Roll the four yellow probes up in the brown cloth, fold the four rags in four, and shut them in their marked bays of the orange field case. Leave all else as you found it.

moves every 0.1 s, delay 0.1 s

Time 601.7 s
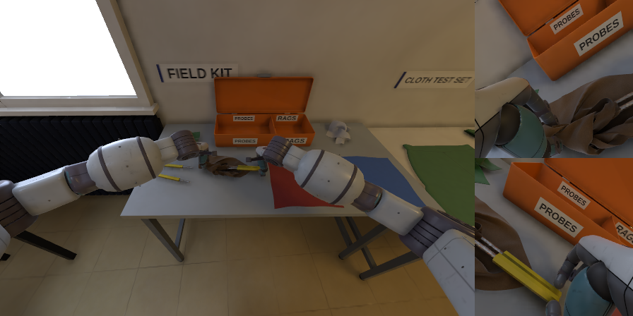C545 R527653385500600500496500600011t525536633i526578636m508556578e621606287 L460650388500600500500500400000t522448652i531429655m506434652e366585292 E500545

R507500500500500501500
R507500500e506495498
R507500501
R505500500
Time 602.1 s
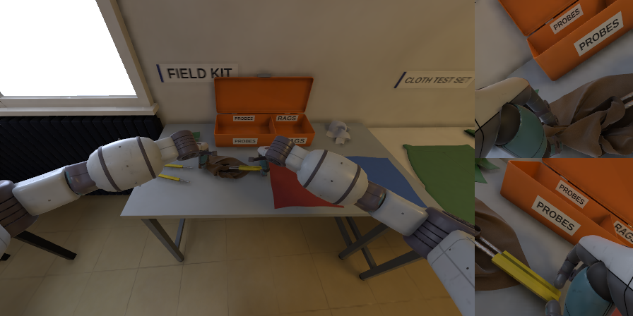C545 R529653385500600500497500600010t525536633i526578636m508556578e622606287 L459650388500600500500500400000t522448652i531429655m506434652e366585292 E500545

R505501500 L499500500
R505499500
R505499500
R504500500
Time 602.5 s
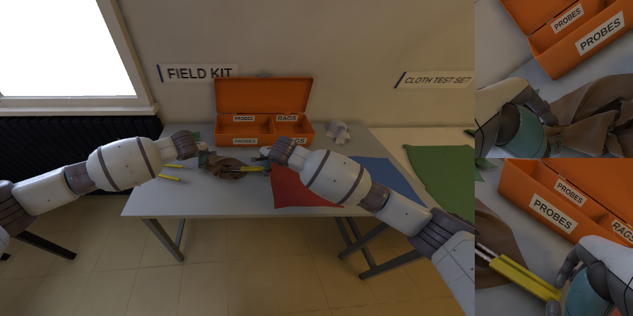C545 R531653385500600500496500600010t525536633i526578636m508556578e624605286 L459650388500600500500500400000t522448652i531429655m506434652e366585292 E500545

R504501500
R504500500
R503500500i502491495
R502500500
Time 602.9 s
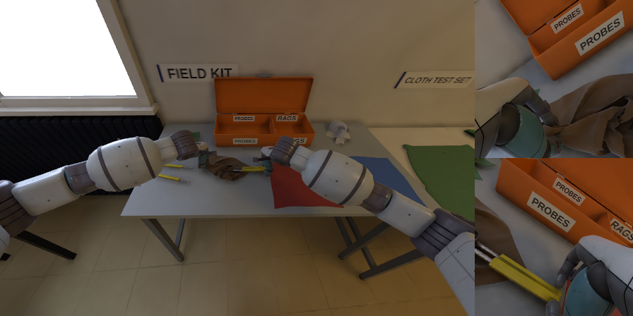C545 R533653385500600500496500600010t525536633i526578636m508556578e625604285 L459650388500600500500500400000t522448652i531429655m506434652e366585292 E500545

hold
hold
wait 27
R501499500
R502499500 L499500500
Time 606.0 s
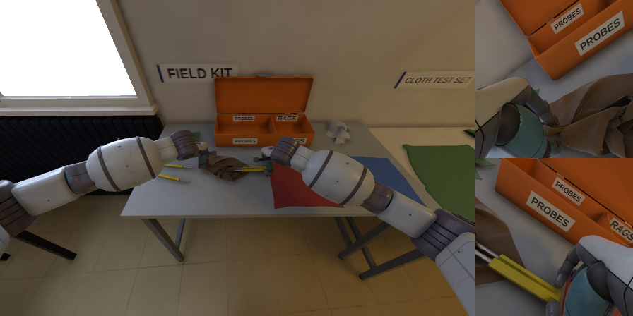C545 R533653385500600500496500600010t525536633i526578636m508556578e625604285 L459650388500600500500500400000t522448652i531429655m506434652e366585292 E500545

R503500500
R503500500
R504500500 L499500500
R504499500
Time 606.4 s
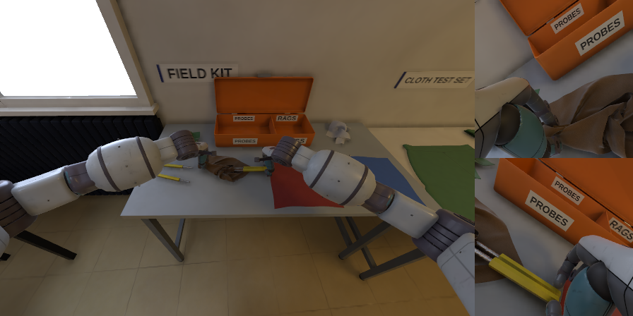C545 R534653385500600500496500600010t525536633i526578636m508556578e626604284 L459650388500600500500500400000t522448652i531429655m506434652e366585292 E500545

R505500499 L498499500
R505500499
R505500500
R505500500 L499500500
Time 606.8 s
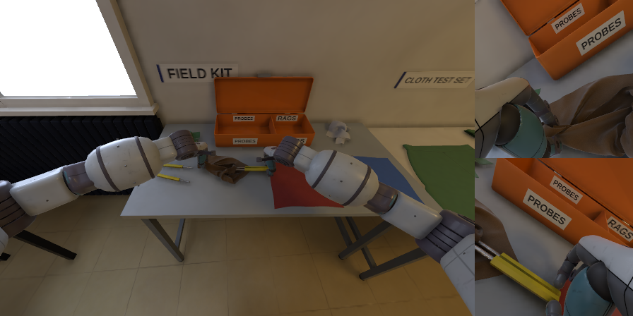C545 R536653385500600500497500600010t525536633i526578636m508556578e627604283 L458650388500600500500500400000t522448652i531429655m506434652e365585292 E500545

R505500500
R505500499 L499500500
R504499500 L499499500
R504500500
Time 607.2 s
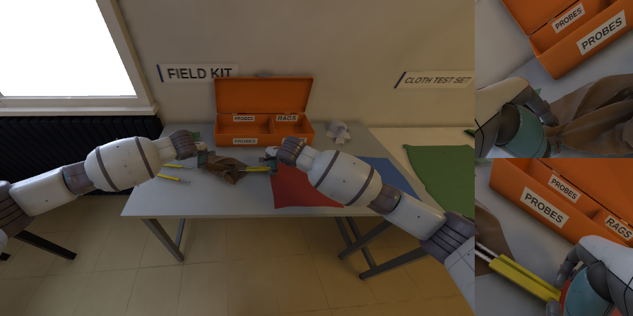C545 R538653384500600500496500600010t524536633i526578636m508556578e628603283 L458650388500600500500500400000t522448652i531429655m506434652e365585292 E500545

R504500500 L499500500
R505500500 L498500500
R505499500
R505499500 L499499500
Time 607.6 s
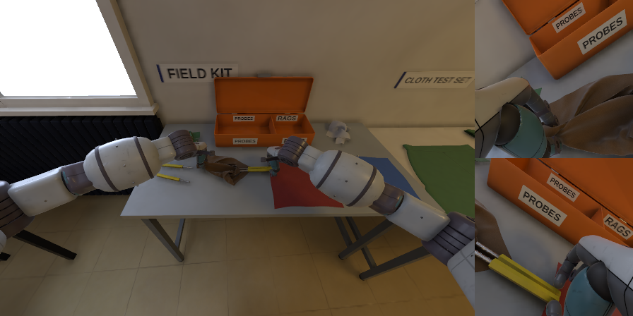C545 R540653385500600500496500600010t524536633i527578636m508556578e629603282 L457650388500600500500500400000t522448652i531429655m506434652e365585291 E500545

R504500500
R504500500 L499500500
hold
hold
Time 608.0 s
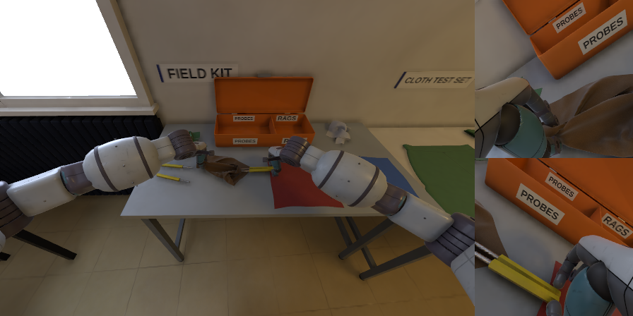C545 R541653385500600500496500600010t524536633i527578636m508556578e630602281 L457649388500600500500500400000t522448652i531429655m506434652e365585291 E500545

hold
hold
hold
hold
hold
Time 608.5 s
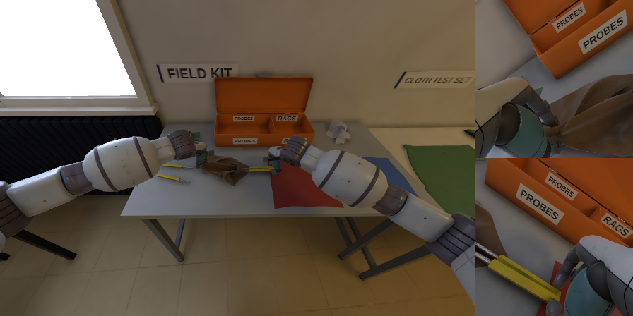C545 R541653385500600500496500600010t524536633i527578636m508556578e630602281 L457649388500600500500500400000t522448652i531429655m506434652e365585291 E500545

hold
hold
hold
hold
Rt500507498
hold
R501500500
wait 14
Rt501507498
R501499500
R502499500
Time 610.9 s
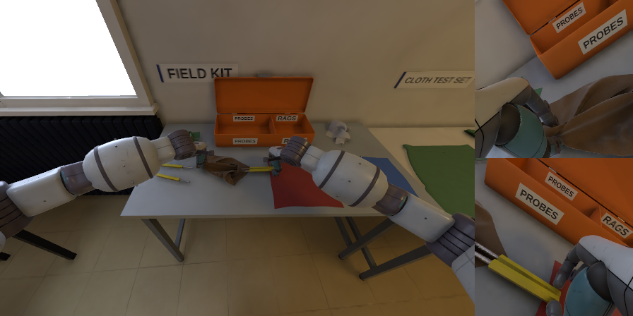C545 R541653385500600500496500600010t524536633i527578636m508556578e630602281 L457649388500600500500500400000t522448652i531429655m506434652e365585291 E500545

R503499500
R503500500
R504500500
R505500500499500499500
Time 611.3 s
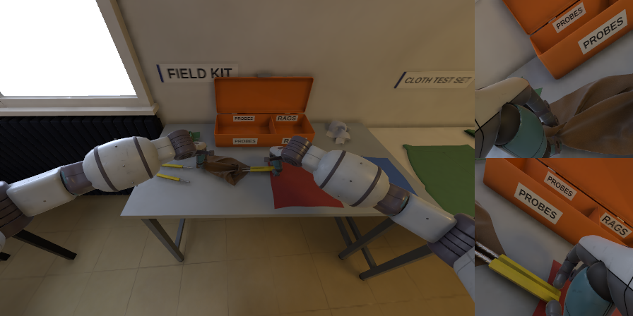C545 R542653385500600500496500600010t525536633i527578636m508556578e631602280 L457649388500600500500500400000t522448652i531429655m506434652e365585291 E500545

R505500500
R505500500500500500500
R505500500
R505499500
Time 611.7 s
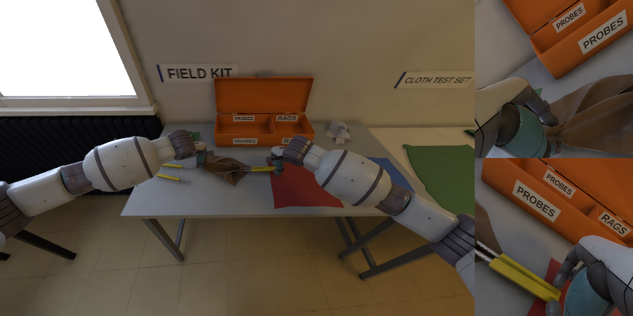C545 R544653385500600499496501600010t525536633i527578636m508556578e632601280 L457649388500600500500500400000t522448652i531429655m506434652e365585291 E500545

R505499500
R505500500
R505500500e504495500
R505500500
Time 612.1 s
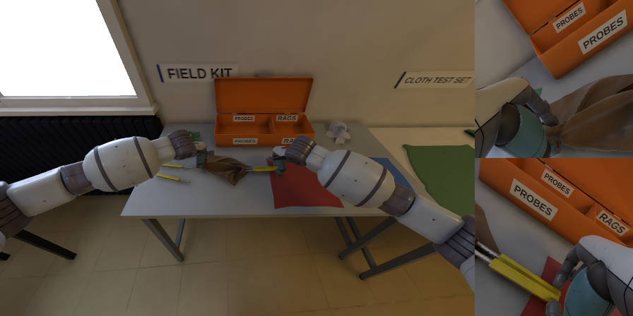C545 R546653385500600500496500600010t525536633i527578636m508556578e633601279 L457649388500600500500500400000t522448652i531429655m506434652e365585291 E500545

R505499500i502490495
R504500500
R504499500
R505500500
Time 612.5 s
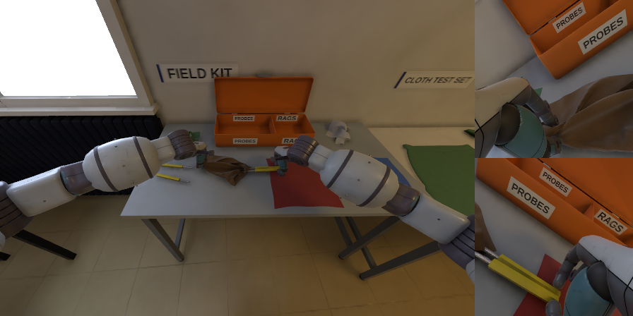C545 R548653385500600500496500600010t525536633i527578636m508556578e634599278 L457649388500600500500500400000t522448652i531429655m506434652e365585291 E500545

R505500500
R505500500
R504499500
R505500500
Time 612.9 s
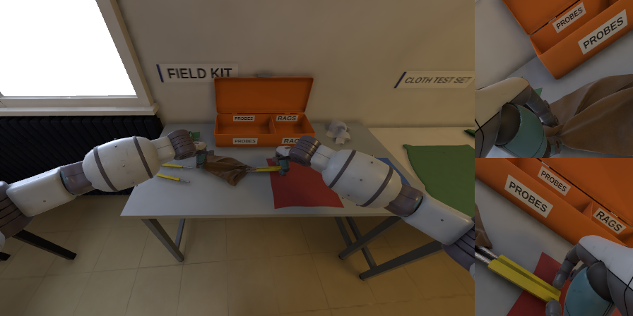C545 R550653385500600500496500600010t525536633i527578636m508556578e636599278 L457649388500600500500500400000t522448652i531429654m506434652e365585291 E500545

R505500500
R504500500
R503499500
R502500500
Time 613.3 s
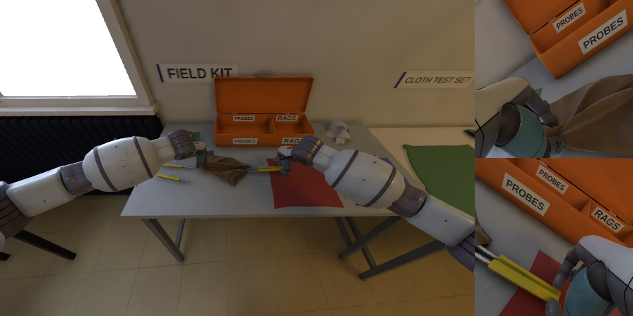C545 R552653385500600500496500600010t525536633i527578636m508556578e637598277 L457649388500600500500500400000t522448652i531429654m506434652e365585291 E500545

R502500500500500499500
hold
hold
hold
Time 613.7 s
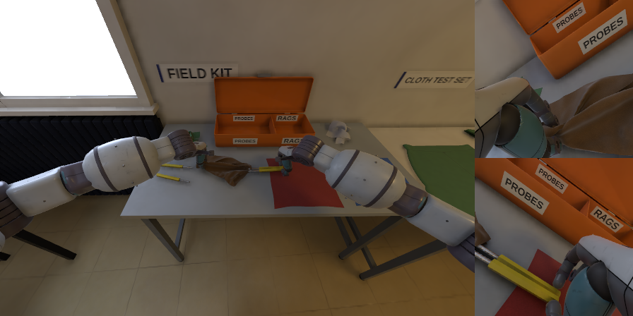C545 R553653385501600500496500600010t525536633i527578636m508556578e637598277 L457649388500600500500500400000t522448652i531429654m506434652e365585291 E500545

hold
Rt500506498
hold
hold
Rt500507498
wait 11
R501500500
R502500500
R503500500
R504499499
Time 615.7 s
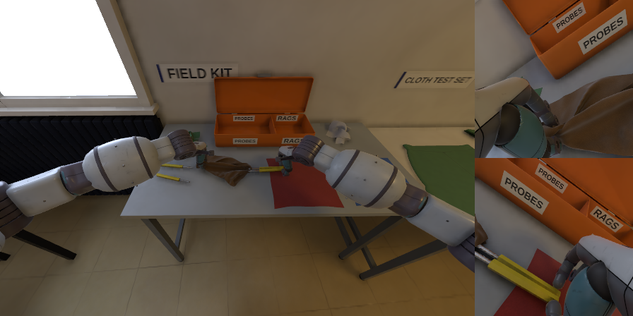C545 R553653385501600500496500600010t525536633i527578636m508556578e637598276 L457649388500600500500500400000t522448652i531429655m506434652e365585291 E500545

R505499499
R506500500
R507500500
R507500500500500501500
